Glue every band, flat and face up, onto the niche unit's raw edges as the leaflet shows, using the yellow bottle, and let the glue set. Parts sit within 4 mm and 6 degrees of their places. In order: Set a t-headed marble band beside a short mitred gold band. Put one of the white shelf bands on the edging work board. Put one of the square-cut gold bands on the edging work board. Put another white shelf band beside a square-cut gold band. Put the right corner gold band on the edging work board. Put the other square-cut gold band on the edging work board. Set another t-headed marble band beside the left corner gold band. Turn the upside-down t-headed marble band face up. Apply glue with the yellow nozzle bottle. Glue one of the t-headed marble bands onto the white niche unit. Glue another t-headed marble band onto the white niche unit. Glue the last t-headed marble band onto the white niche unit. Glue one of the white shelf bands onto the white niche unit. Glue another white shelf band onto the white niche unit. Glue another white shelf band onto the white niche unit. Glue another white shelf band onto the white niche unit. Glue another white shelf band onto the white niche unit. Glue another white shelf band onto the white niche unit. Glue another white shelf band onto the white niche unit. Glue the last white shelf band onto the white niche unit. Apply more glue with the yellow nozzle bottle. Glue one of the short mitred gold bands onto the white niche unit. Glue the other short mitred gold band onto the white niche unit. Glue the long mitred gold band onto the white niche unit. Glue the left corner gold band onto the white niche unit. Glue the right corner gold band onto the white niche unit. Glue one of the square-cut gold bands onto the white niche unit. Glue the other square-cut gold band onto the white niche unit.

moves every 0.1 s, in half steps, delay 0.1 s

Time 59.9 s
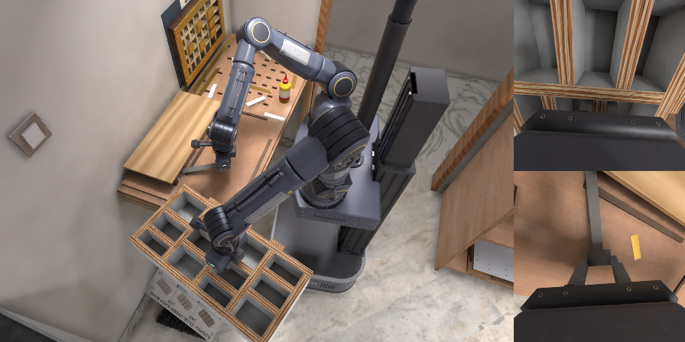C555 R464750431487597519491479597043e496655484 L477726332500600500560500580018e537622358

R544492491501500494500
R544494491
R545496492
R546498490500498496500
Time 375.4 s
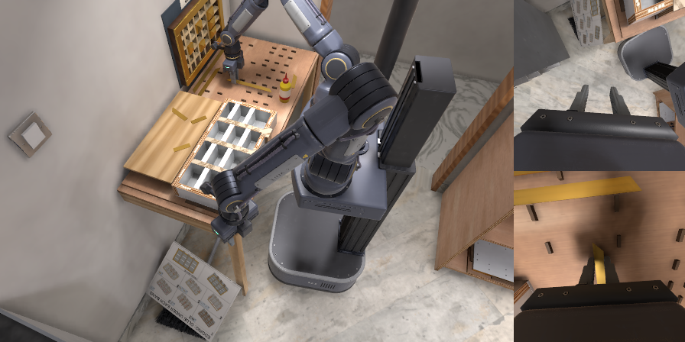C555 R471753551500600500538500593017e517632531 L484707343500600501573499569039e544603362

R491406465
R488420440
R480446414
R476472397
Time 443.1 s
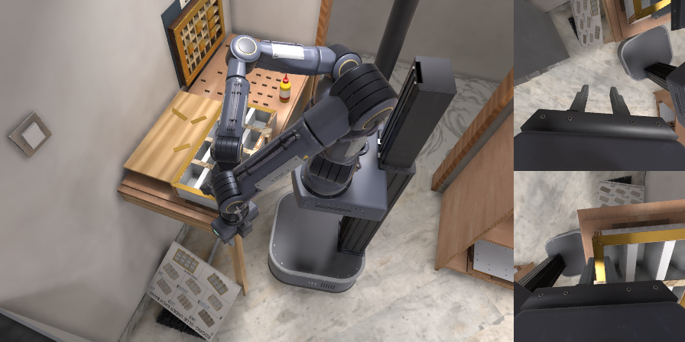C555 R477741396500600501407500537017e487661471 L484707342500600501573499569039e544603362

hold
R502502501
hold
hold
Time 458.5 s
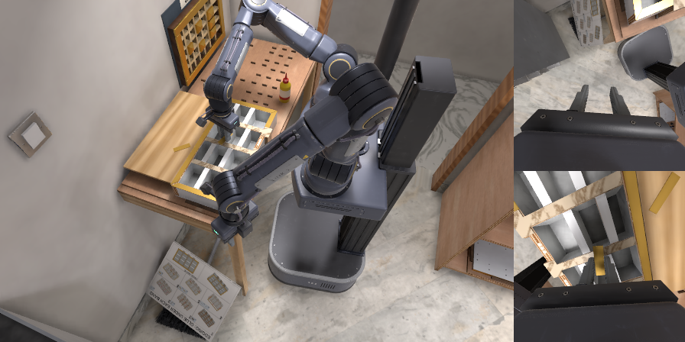C555 R470733447500600500420500559017e496650518 L484707343500600501573499569039e544603362

R570502422500472500500e480502443
R566506427498474499500
R559512437498476499500
R546520453500484500500
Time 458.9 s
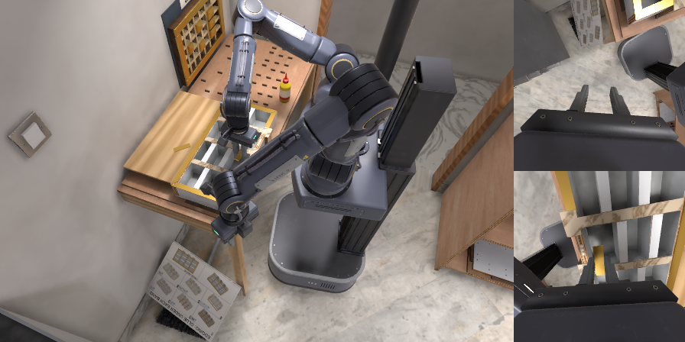C555 R483734430500600500409500542017e492650506 L484707343500600501573499569039e544603362

R528526471500492500500
R515518487
R505506498
hold
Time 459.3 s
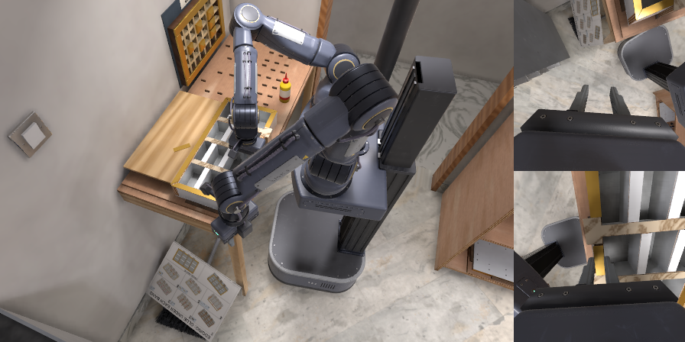C555 R488739424500600500407500537017e489652498 L484707342500600501573499569039e544603362

hold
hold
hold
R501498503
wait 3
R501508503
R501516503
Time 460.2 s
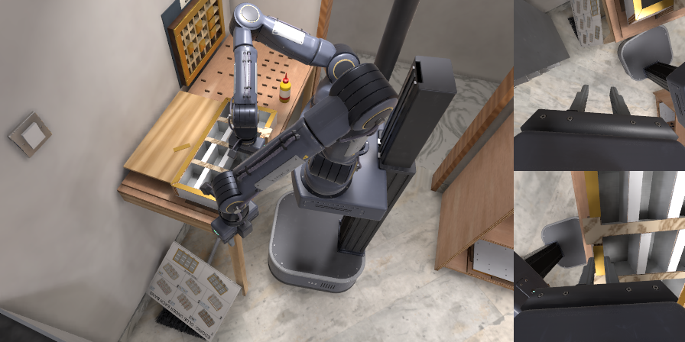C555 R488739425500600500407500537017e489652498 L484707342500600501573499569039e544603362

R501516503
R501508503500498500514
R503504503
R503502503500500500500
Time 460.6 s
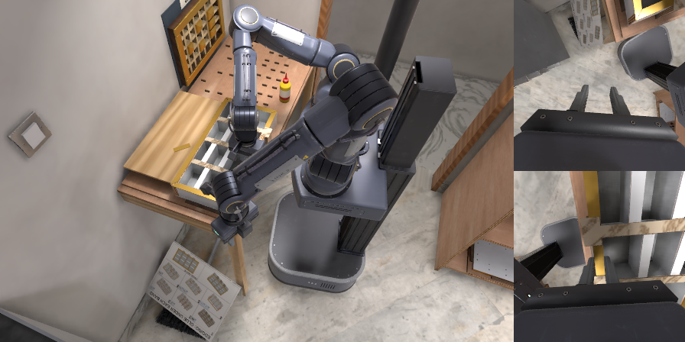C555 R488741425500600500407500537017e489653498 L484707342500600501573499569039e544603362

R504502502
hold
hold
hold
R490476507500504500500e504496511
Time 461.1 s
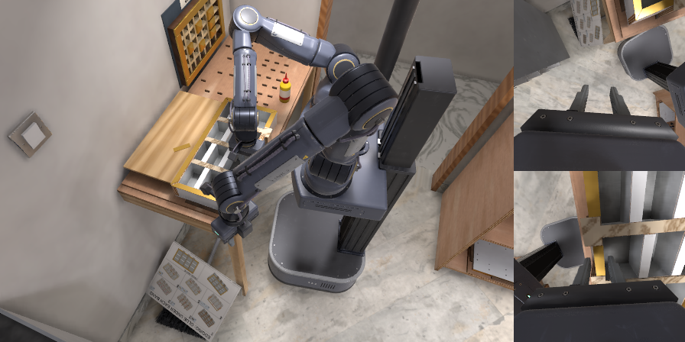C555 R488742425500600500407500537031e489654497 L484707343500600501573499569039e544603362

R475458513500510500500e508488521
R446458522500520500500e508488526
R421470530500530500500e506494525
R402484537500536500500e503504523
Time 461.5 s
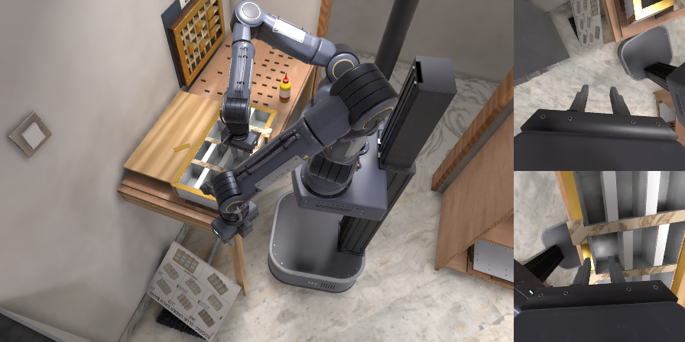C555 R477734429500600500413500549031e490652502 L484707342500600501573499569039e544602362

R399494540499538502500e499512517
R398498542499538502500e495518511
R399500540500538500500e493520501
R397500539500538500500e492522494
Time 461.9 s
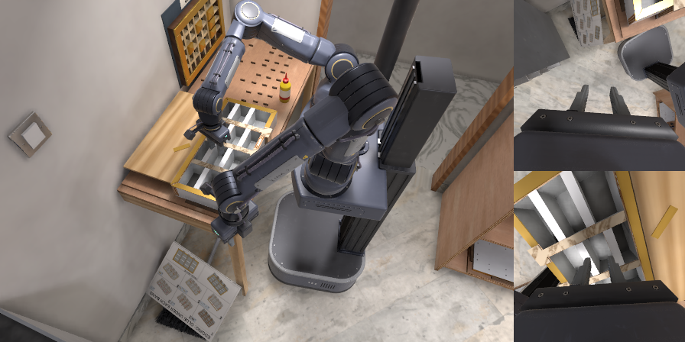C555 R456734437501600500430501571031e490655505 L484707343500600501573499569039e544602362

R397500539501538503500e489524486
R401500539501538503500e487528481
R407500535501536503500
R425500530499528502500
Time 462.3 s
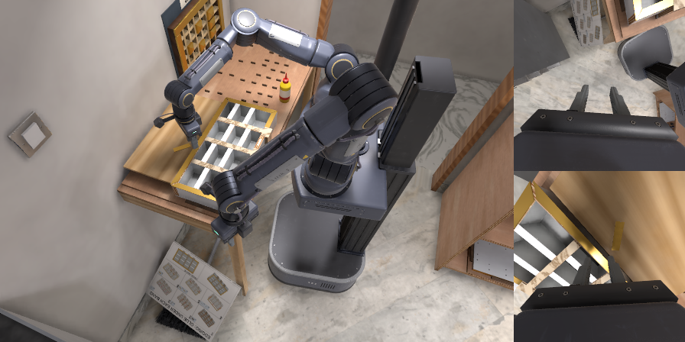C555 R434734445500600500452500588031e487660501 L484707343500600501573499569039e544603362

R446498522500520500500
R470498513500512500500
hold
hold
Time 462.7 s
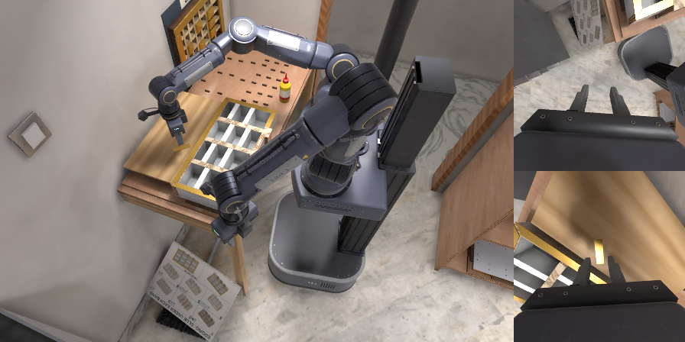C555 R426734448501600500461500592031e486663498 L484707342500600501573499569039e544602362

hold
R502520501
R502542501
R504550502
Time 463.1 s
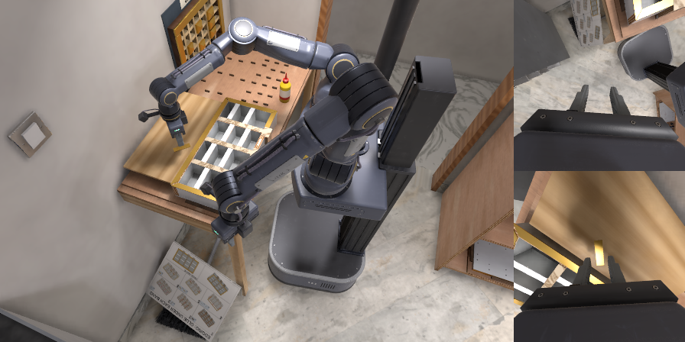C555 R426737448501600500461500592031e486663498 L484707343500600501573499569039e544602362

R504542502
R502526501
R502516501
hold
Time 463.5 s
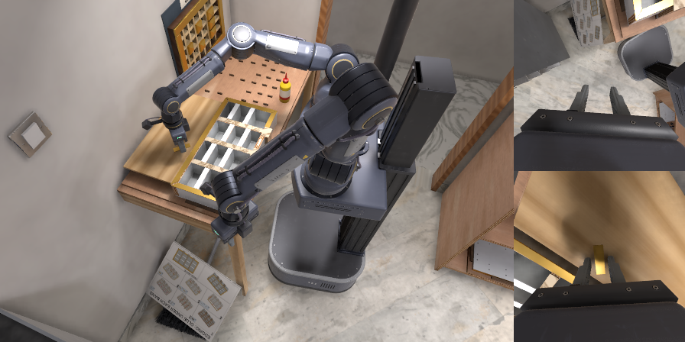C555 R426745448500600500460500592031e485668497 L484707343500600501573499569039e544602362

hold
R503500503500502500482
hold
hold
hold
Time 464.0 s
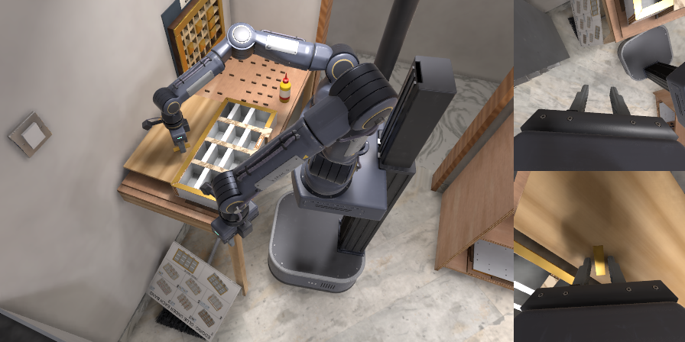C555 R426745448500600500461500592031e485668497 L484707342500600501573499569039e544603362

R502500501
hold
hold
R502500501499500502495
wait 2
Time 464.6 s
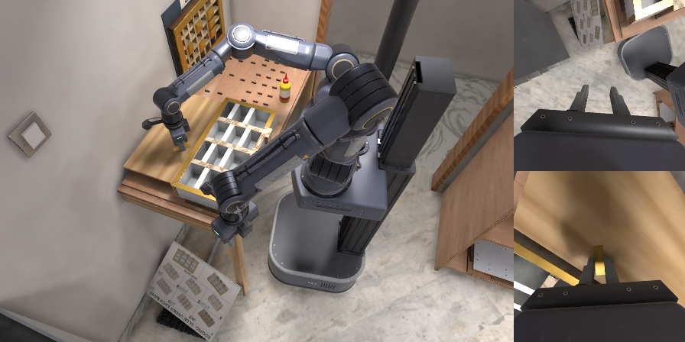C555 R426745448500600500461500592017e485668497 L484707343500600501573499569039e544603362

R506480501e500496504
R517458501500496500500e505482513
R542444504500486500500
R571448503500474500500
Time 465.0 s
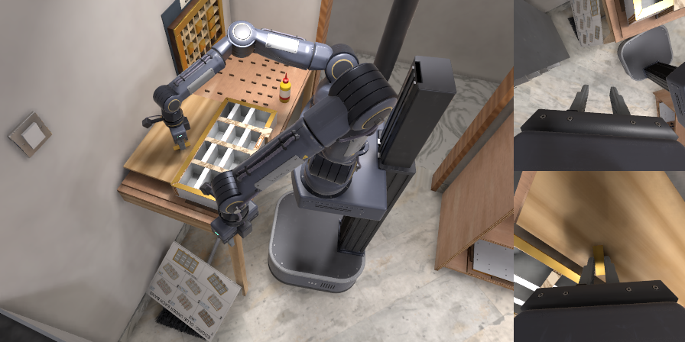C555 R428741448500600500460500592017e485666499 L484707343500600501573499569039e544603362

R596462506500468500500
R611480506500464500500e528460559
R617492504501464498500e528470554
R617498504499464497500e526472545
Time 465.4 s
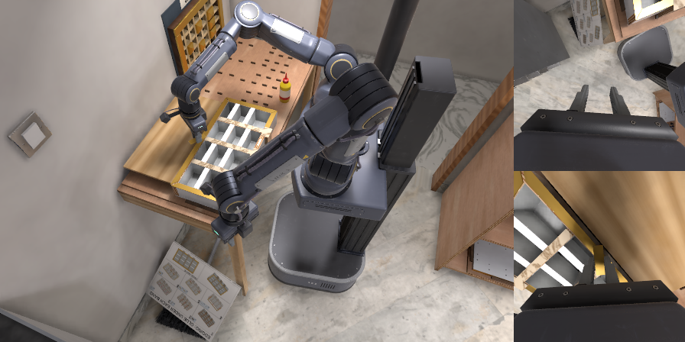C555 R446734449499600500442499581017e491655510 L484707342500600501573499569039e544603362

R617500504499464497500e527472538
R618500507501464498500e526476536
R618500505500462500500e524478529
R615500504500464500500e521480522
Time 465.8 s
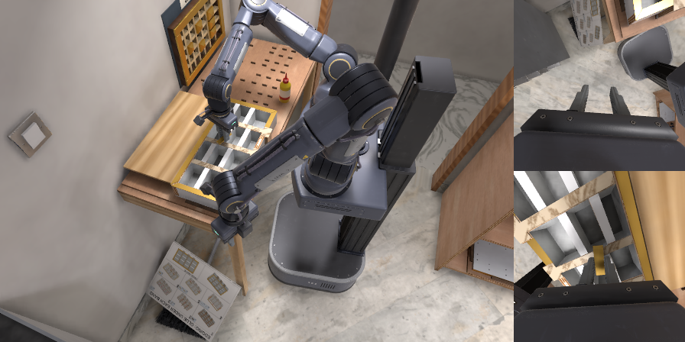C555 R470733449499600500423499563017e497649519 L484707343500600501573499569039e544603362

R610506504501466498500
R599512503499470497500
R575522503499478497500
R549526503500486500500
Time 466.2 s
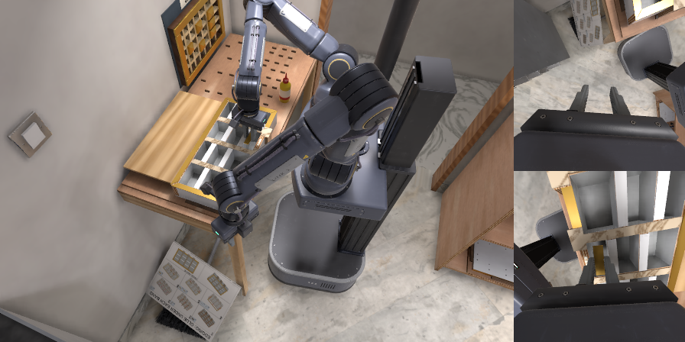C555 R494735450500600500409500540017e500645522 L484707343500600501573499569039e544603362

R523520502500494500500
hold
hold
hold
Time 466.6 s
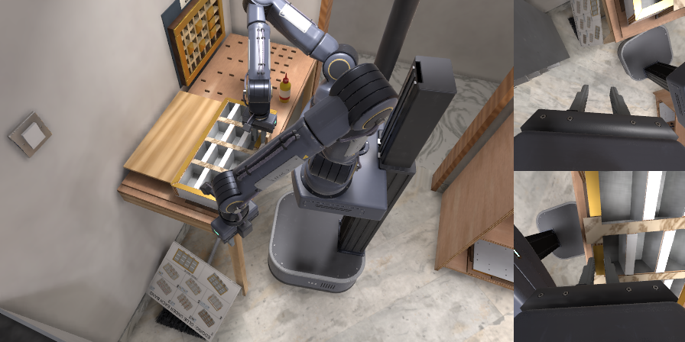C555 R498739450500600500407500537017e500646521 L484707343500600501573499569039e544603362

R500506500
R501514498
R503514499e490516498
R502510501500500500514
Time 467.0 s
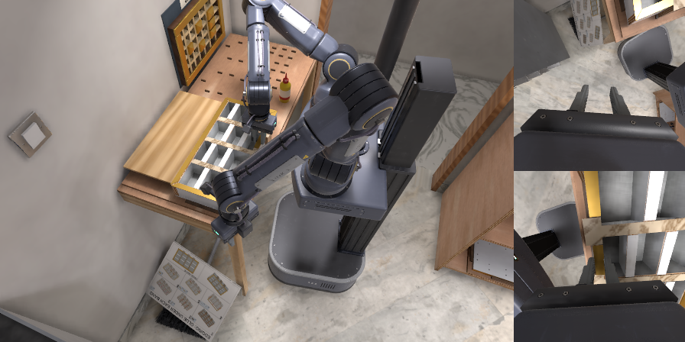C555 R498741450500600500407500537017e499647520 L484707343500600501573499569039e544603362

hold
hold
hold
hold
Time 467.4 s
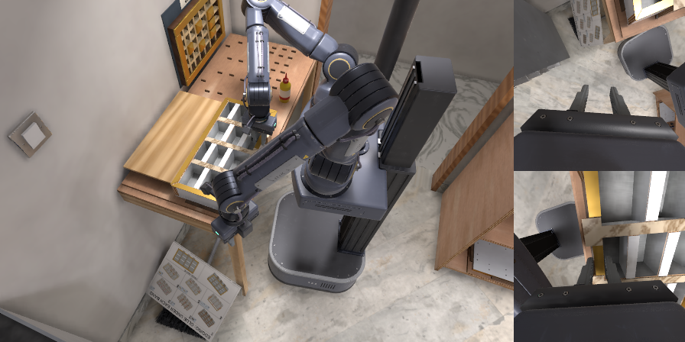C555 R498742450500600500407500537031e498649520 L484707343500600501573499569039e544602362

hold
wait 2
R502478501
R502456501
R502432501
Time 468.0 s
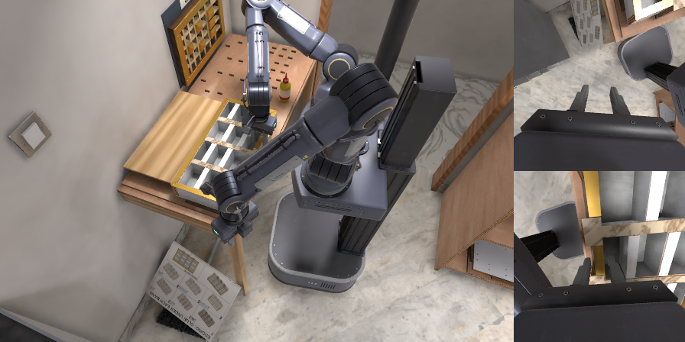C555 R498739450500600500407500537031e500646521 L484707343500600501573499569039e544602362

R501420503500502500500e535460516
R493426510502504501500e533468519
R486440522503508499500
R477450547507516499500
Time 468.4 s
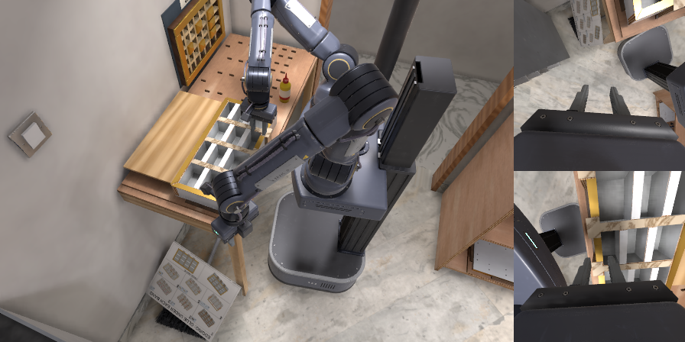C555 R497724452499600501408499539031e507638525 L484707343500600501573499569039e544603362

R472452571510524498500
R475458585512530497500
R483468591512534497500e553478537
R489476592513536495500
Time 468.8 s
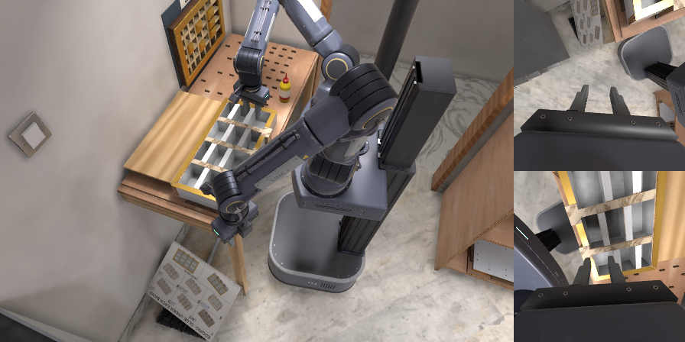C555 R492715464502600506415498552031e516633531 L484707343500600501573499569039e544603362

R495482588511536494500
R500486588511536494500
R504488588511536496500e551484523
R511488586511536496500e550486520
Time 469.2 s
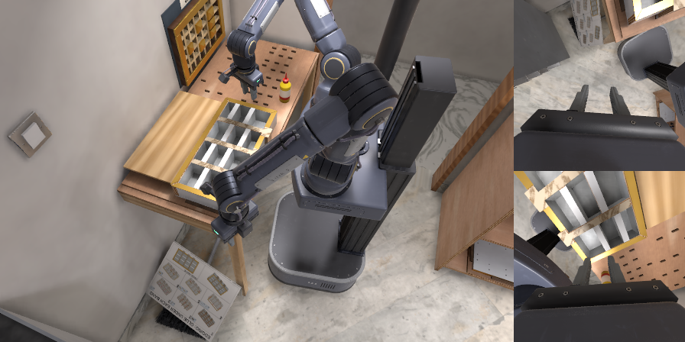C555 R490711485509599514434496575031e530628538 L484707343500600501573499569039e544603362

R513490583509534495500
R518490583509536495500
R521490580509536495500
R528490579511536496500
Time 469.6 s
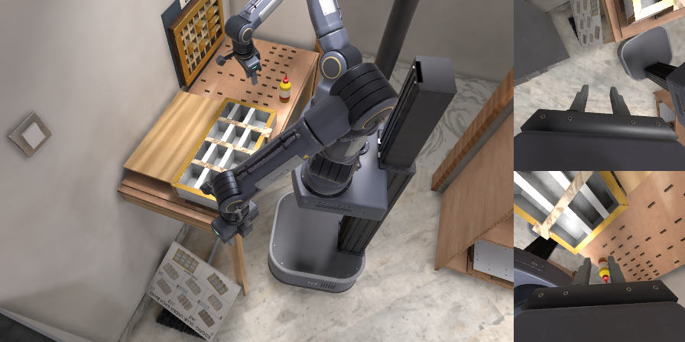C555 R493709503517597517455493589031e541624540 L484707343500600501573499569039e544603362

R531490573509534495500e548484502
R534490575509536495500e550484501
R536488576508538497500e548482495
R540488571510538498500
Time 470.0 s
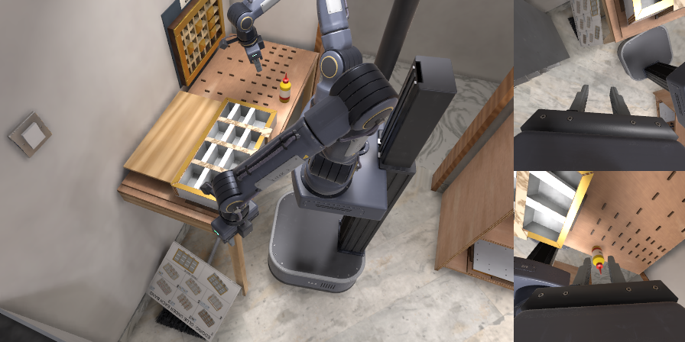C555 R500707519524595517479488597031e552620540 L484707343500600501573499569039e544603362

R543488565508536497500
R547488565508536497500
R550486564508536497500
R552486559510534498500
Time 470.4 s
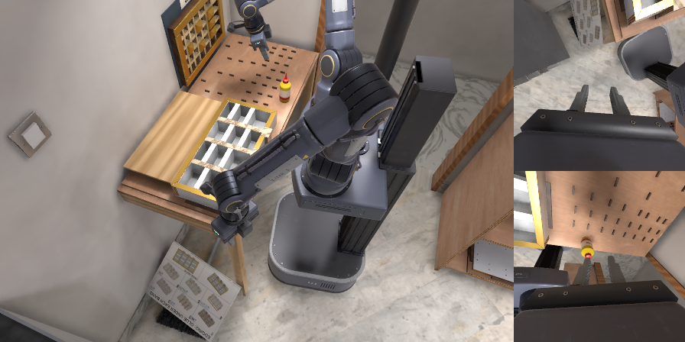C555 R509705533531594515506482598031e561614535 L484707343500600501573499569039e544602362

R554486555509536500500
R558484552509536500500
R560482551507536499500
R562482548508536497500
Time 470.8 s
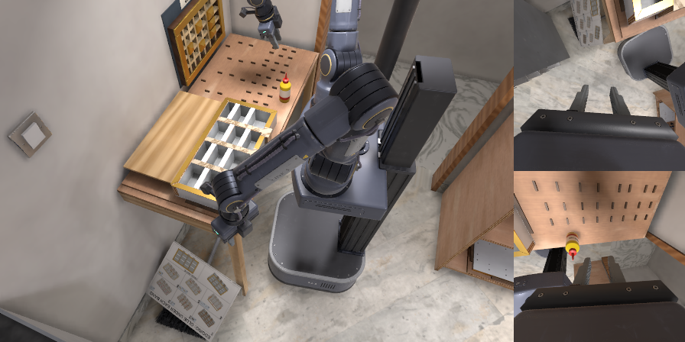C555 R520702544535593512531477592031e568609527 L484707343500600501573499569039e544602362

R567482546510538498500
R566482539509536500500
R569482538509536500500
R570480534509536500500
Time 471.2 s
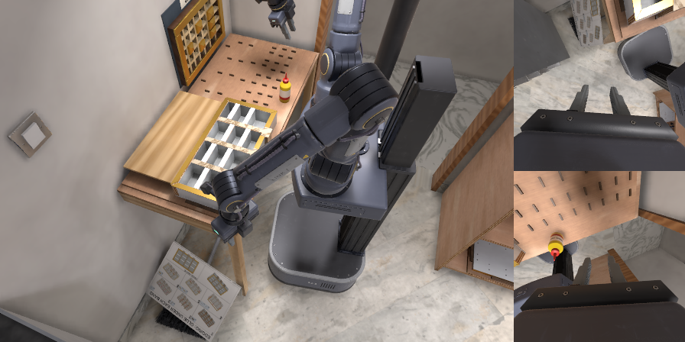C555 R532699553538592508552472581031e571606520 L484707343500600501573499569039e544602362

R572480530509536500500
R573478524511536500500
R573478522511536500500
R573478518509534500500
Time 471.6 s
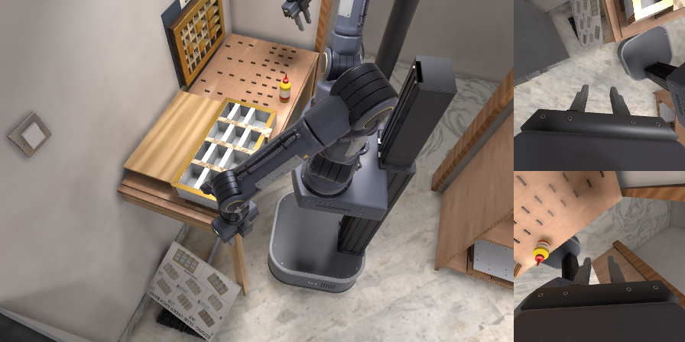C555 R549694560539592503573467560031e573601507 L484707343500600501573499569039e544602362

R575478514509536500500e489490456
R576478510511536500500
R576476506511536500500
R576476502512536503500
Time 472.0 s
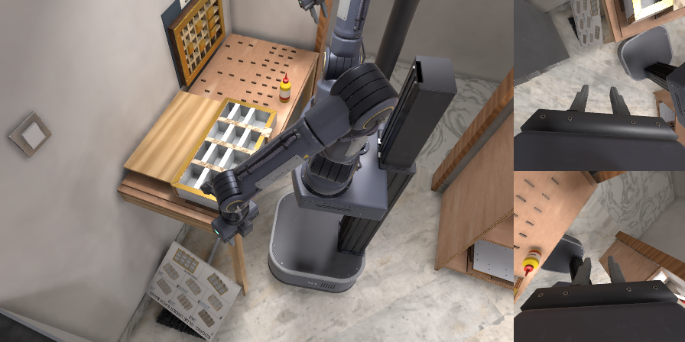C555 R564689562539592499586464536031e570600499 L484707343500600501573499569039e544603362

R577476500513536501500
R575476494511534500500
R574476492511534500500
R575474485513536501500
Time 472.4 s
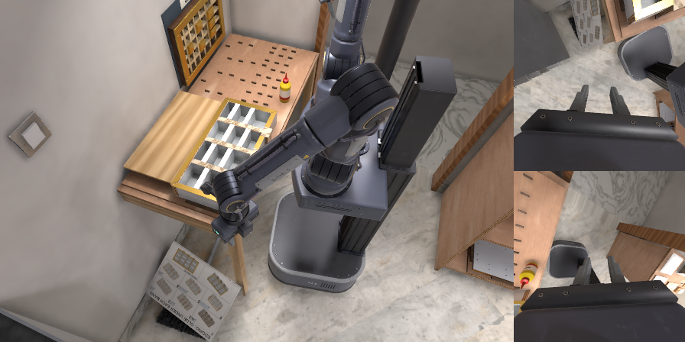C555 R578685562538593497592463513031e568599493 L484707343500600501573499569039e544603362

R572476482513536501500
R571476479513534501500e476500476
R570476477513534501500
R564478474511532500500
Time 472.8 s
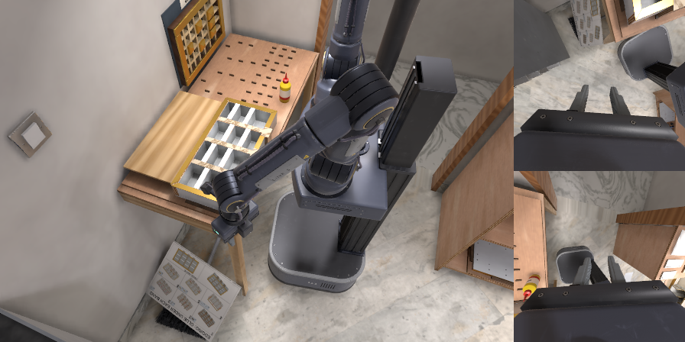C555 R595679558535593496592465483031e563599486 L484707343500600501573499569039e544603362

R550482477508524501500
R530490487506514501500
R511496496
hold
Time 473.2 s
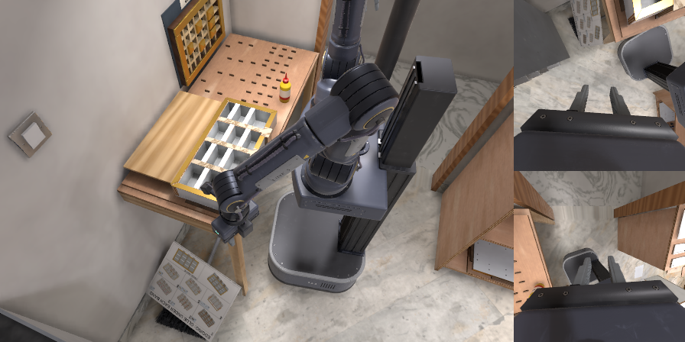C555 R604676554534594497588467467031e562599484 L484707343500600501573499569039e544603362

hold
hold
hold
R500502500
hold
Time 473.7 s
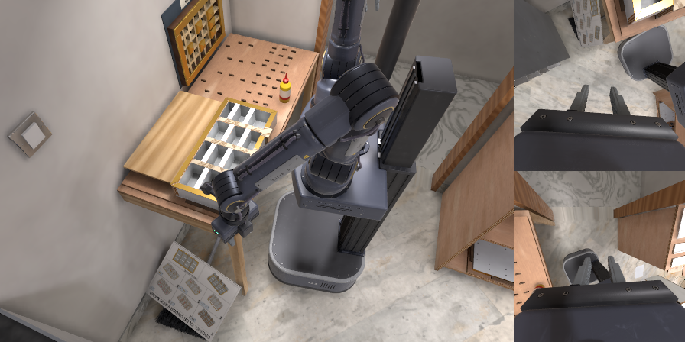C555 R603676554534594497588467467031e562599484 L484707343500600501573499569039e544603362

hold
hold
B500504497
B501517490
B502533482
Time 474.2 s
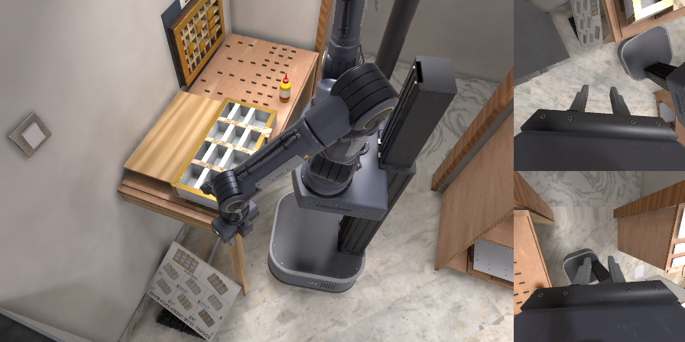C555 R604677553534594496588467466031e562599482 L483707343500600500573500568039e543603360

B503545476
B503546475
B502537479
B501521488
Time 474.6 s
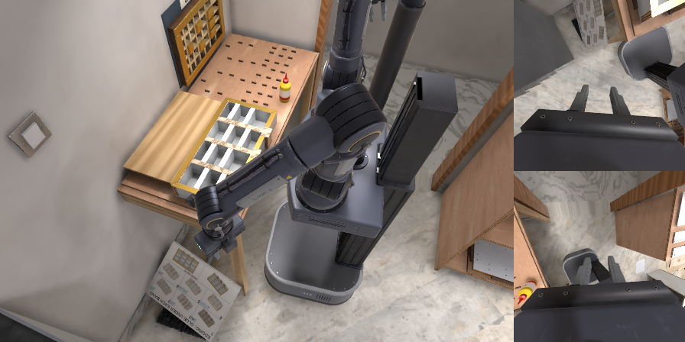C555 R606676535534594495586467461031e560599468 L474707332500600501577499564039e535603348

hold
hold
hold
hold
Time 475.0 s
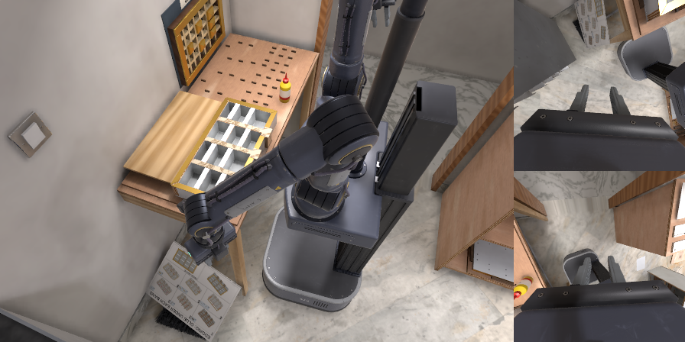C555 R608677530534594494585467460031e560599464 L471707330500600500578499562039e532603344

hold
hold
hold
hold
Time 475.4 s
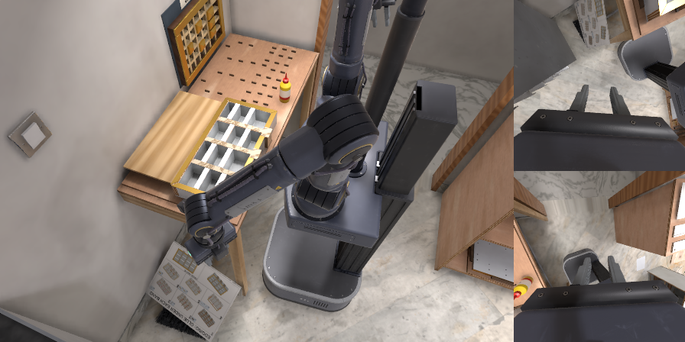C555 R608677530534594494585467460031e560599464 L471707329500600501578499562039e532603344

L502500501
L504504502503498499500
L508512501508494497500
L512520503514490493500
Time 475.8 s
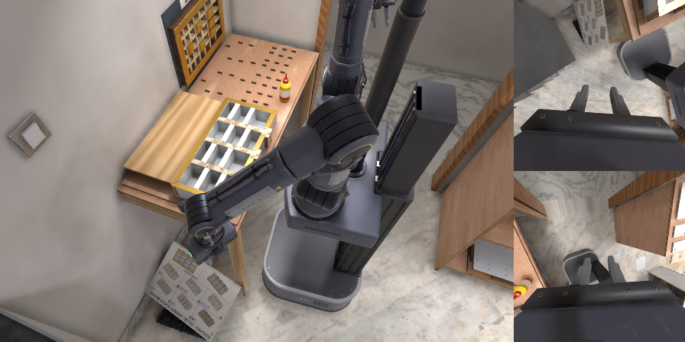C555 R608677530534594494585467460031e560599464 L471708330501600502578498563039e532603343

L517528506518488490500
L522534510523484488500
L527540514528480486500
L529546518532478484500
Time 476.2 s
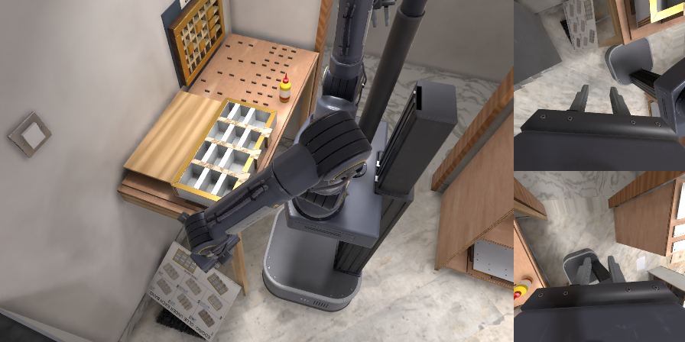C555 R608677530534594494585467460031e560599464 L475714331507598517570483569039e529605337

L530548520537474482500
L528548526540470481500
L521548531543466482500
L514548537546462481500
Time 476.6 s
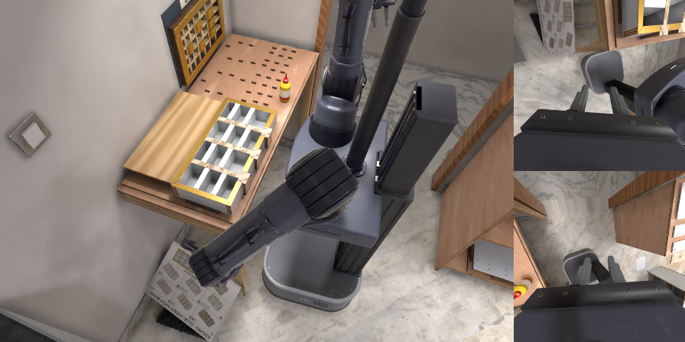C555 R608677530534594494585467460031e560599464 L481726337514586549548451573039e522616321

L509548539546458481500
L502546538547454479500e479574429
L496546538547450479500e483582431
L488546536547448478500e489592431
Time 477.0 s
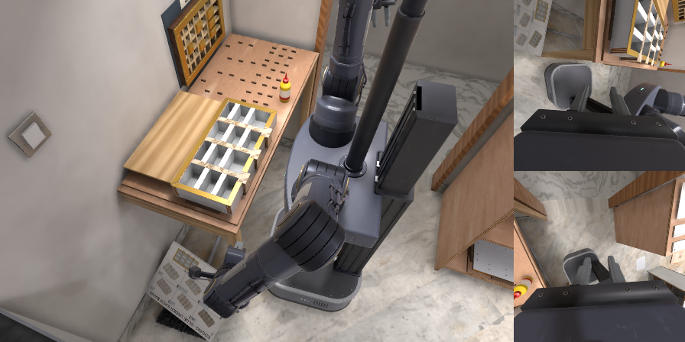C555 R608677530534594494585467460031e560599464 L482735344506566575520425564039e518627309

L482548529547444478500e497600433
L475550517547446478500e499604440
L468548494544450480500e498606451
L462552476542452484500e498608460
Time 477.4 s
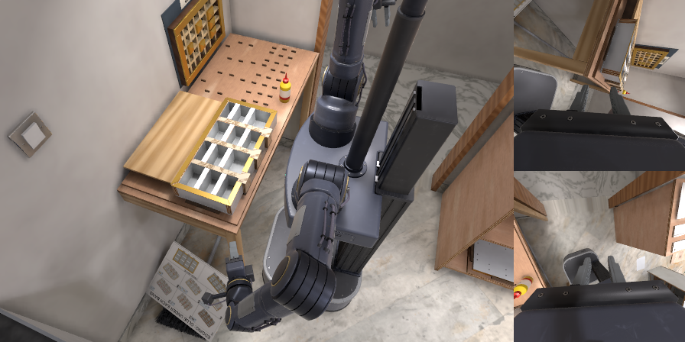C555 R608677530534594494585467460031e560599464 L476746348478534592482406530039e517654292

L465554466541452488500e501608468
L470560464537454490500e500608476
L477566463533456491500e503606484
L485566465529460493500e507600490
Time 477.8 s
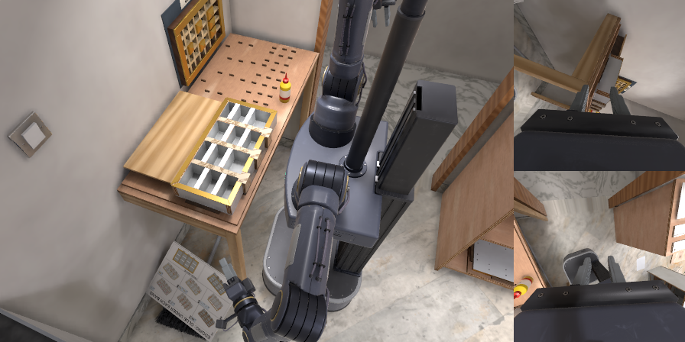C555 R608677529534594494585467459031e560599464 L469759341450511586470405495039e517677287

L492566468527462494500e508596497
L498566471522466495500e510590502
L502562477518470495500e513580506
L506558481517472497500e511574509
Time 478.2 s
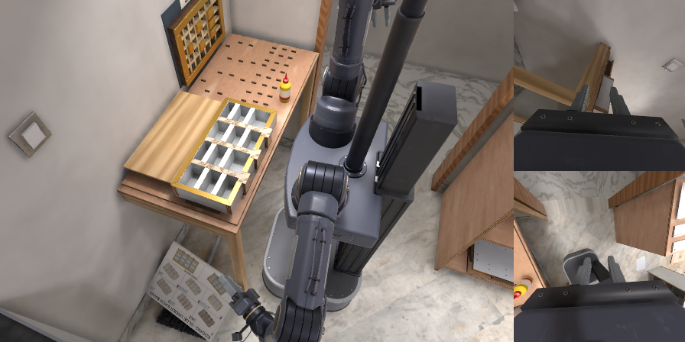C555 R608676529534594494585467459031e560599464 L468773334430500572471409471039e519696287

L509552484514474498500e510566511
L510546487511478496500e510554511
L509536491508482497500e508542510
L507528494505486498500e505534509
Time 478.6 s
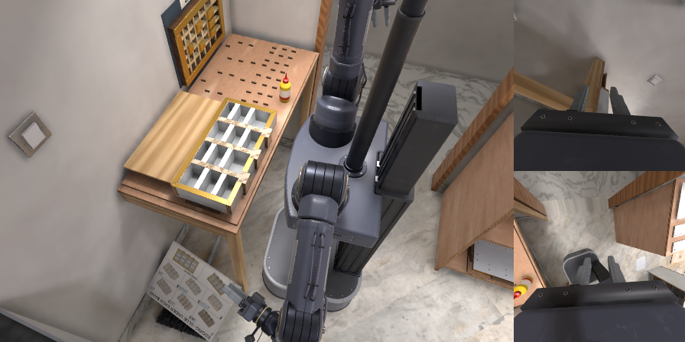C555 R608676530534594494585467459031e560599464 L470782331420496560474412460039e520706289

L506520496504490500500e503524508
L503512497
L502504501
hold
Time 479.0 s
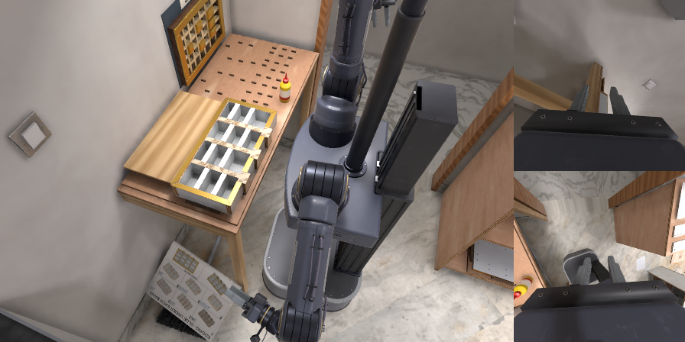C555 R608676530534594494585467459031e560599464 L471786330417495555476414456039e521711291

hold
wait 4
L501498503
hold
hold
